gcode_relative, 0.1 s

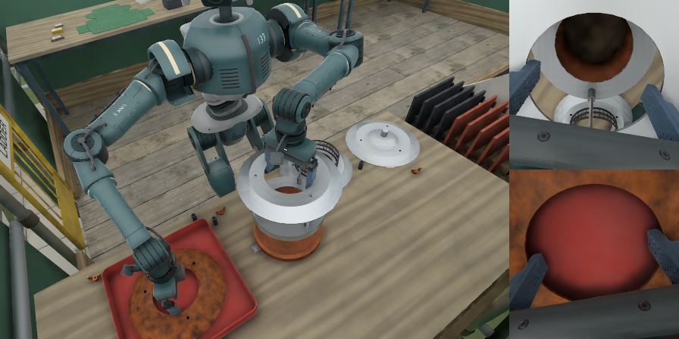R 465 -473 24, 0 1 -100, -94 35 0, 107. L 475 -99 264, 1 -1 -100, -94 -34 0, 107. Base. Camera 871 -412 829, -60 33 -73, 54 84 -7

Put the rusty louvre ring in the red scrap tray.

T1 G91 G1 X0.0 Y0.0 Z0.0 A0.0 B0.0 C0.0 S110.0
T2 G91 G1 X0.0 Y0.0 Z0.0 A0.0 B0.0 C0.0 S110.0
